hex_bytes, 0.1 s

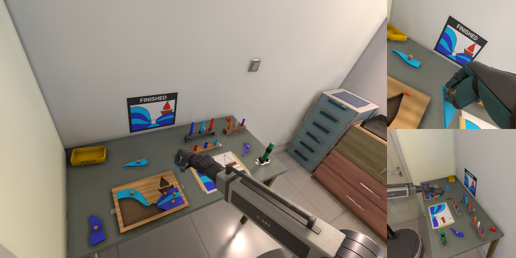R 25 774 676, -29 93 21, -38 -32 87, 7, tips 14 35 122, 24 57 122, 6 57 123, -8 30 69, -17 31 61. Base. Camera 851, 9 62 78, 99 -14 0

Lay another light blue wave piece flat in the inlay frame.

83E7CD7FB81081E7A2FFF800800800800800800800800800800800800800800800800800800
